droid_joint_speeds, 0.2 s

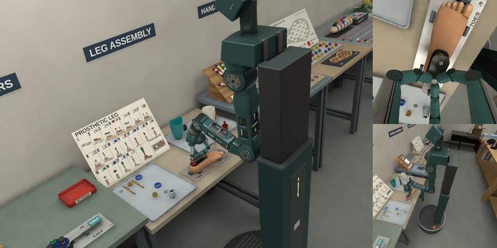R joints -7 -10 125 -11 -77 -164, 373 13 85, 0 0 -100, -98 19 0, 11, tips 0 -15 134, 11 7 134, -12 7 134. Torso joints 685. Base. Camera -703 992 1119, 65 -57 -50, -71 -69 -14

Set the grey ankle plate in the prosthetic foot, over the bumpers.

[0.00, 0.02, -0.10, 0.00, 0.03, 0.01, 1.00, 0.000, -0.011, 0.006, 0.014, 0.012, 0.012, -0.014, 0.010, 0.012, 0.000, 0.000, 0.000, 0.00]
